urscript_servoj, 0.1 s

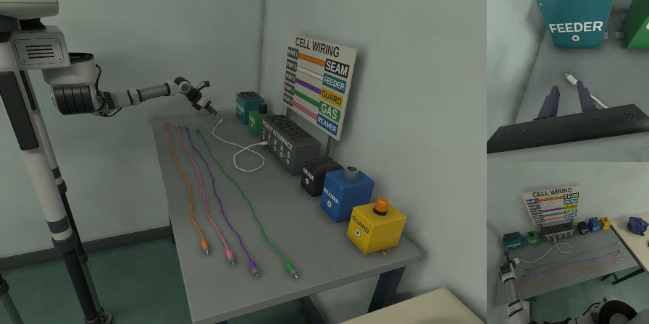R joints -79 68 80 82 118 50 -7, 857 372 69, 72 7 -69, 9 -100 0, 34. Torso joints 687. Base. Camera 190 -971 583, 48 74 -48, 85 -53 3
servoj([-1.3812, 1.1855, 1.3963, 1.4349, 2.0633, 0.8773, -0.1187])
rq_move(176)
set_torso([0.687])
set_base([0.000, 0.000, 0.0000])

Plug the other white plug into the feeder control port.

servoj([-1.3510, 1.1784, 1.4059, 1.4817, 2.2685, 0.9377, -0.4041])
set_base([0.000, 0.000, -0.0002])
